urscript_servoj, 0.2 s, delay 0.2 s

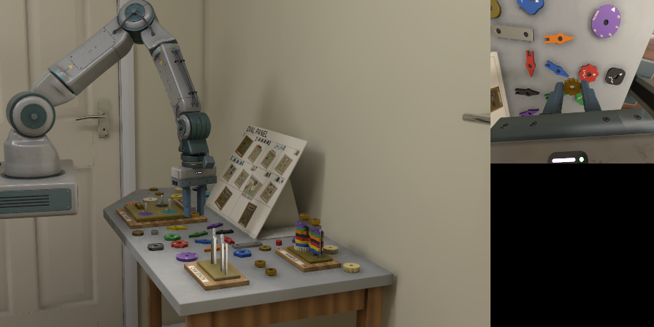R joints -9 46 -42 118 53 37 3, 461 -183 90, 0 0 -100, -95 -31 0, 28. Torso joints 562. Base. Camera 123 -1797 513, 28 94 -18, 96 -28 1
servoj([-0.1625, 0.7976, -0.7398, 2.0607, 0.9207, 0.6536, 0.0469])
rq_move(189)
set_torso([0.562])
set_base([0.000, 0.000, 0.0000])

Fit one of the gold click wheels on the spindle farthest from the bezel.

servoj([-0.4345, 0.6486, -0.7010, 2.3224, 0.9687, 0.4932, 0.1600])
rq_move(254)
set_base([0.000, 0.000, -0.0001])
